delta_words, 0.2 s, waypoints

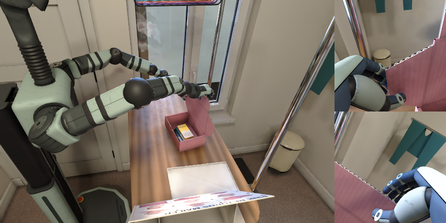R 188 525 822, 20 86 46, 87 -37 32, 29, tips 13 19 104, 18 59 105, 3 61 105, -10 61 102. L 124 657 1003, 32 73 -61, -88 0 -47, 16, tips 13 -26 104, 17 -54 105, 4 -55 105, -10 -55 102. Base. Camera 1661, 1 60 80, 100 -1 0

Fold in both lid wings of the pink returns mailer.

R left 1 down 7 tipleft 1 close 10t500504500i500495500m500494500r500494500 L right 2 down 4 near 5 cw 1 close 7t499497501i500503500m500505500r500504500 B501500501
